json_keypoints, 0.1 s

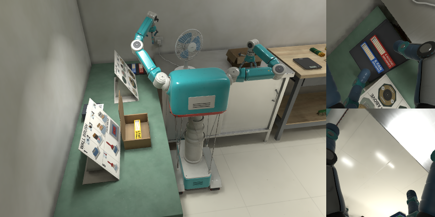R 232 -467 136, 2 0 -100, 0 -100 0, 126, tips 0 -73 123, 94 0 110, 0 72 123, -94 0 110. L 581 299 345, 51 3 -86, 9 -100 1, 50, tips 0 31 123, 96 0 109, 0 -31 123, -96 0 109. Base. Camera -1412 393 1045, 79 -7 -60, -11 -99 -2
{"right": {"points": [230.1, -466.8, 255.5, 232.5, -394.4, 135.2, 232.0, -540.5, 135.9], "thumb": [0.0, -72.7, 123.2], "index": [94.5, 0.0, 110.1], "middle": [0.0, 72.5, 123.2], "ring": [-94.4, 0.0, 110.2]}, "left": {"points": [519.9, 294.4, 448.4, 583.8, 264.0, 345.4, 577.8, 333.2, 344.7], "thumb": [0.0, 31.5, 122.6], "index": [96.0, 0.0, 108.5], "middle": [0.0, -31.4, 123.0], "ring": [-95.9, 0.0, 108.7]}, "base": [0.0, 0.0, 0.000]}

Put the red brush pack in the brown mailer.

{"right": {"points": [230.1, -466.8, 255.6, 232.6, -394.4, 135.2, 232.1, -540.5, 136.0], "thumb": [0.0, -72.5, 123.2], "index": [97.4, 0.0, 107.3], "middle": [0.0, 72.3, 123.3], "ring": [-96.1, 0.0, 108.7]}, "left": {"points": [522.5, 294.7, 436.9, 586.1, 265.1, 333.5, 579.2, 334.1, 332.8], "thumb": [0.0, 30.7, 122.6], "index": [95.8, 0.0, 108.7], "middle": [0.0, -30.7, 123.0], "ring": [-95.8, 0.0, 108.9]}, "base": [-0.4, 0.0, 0.000]}
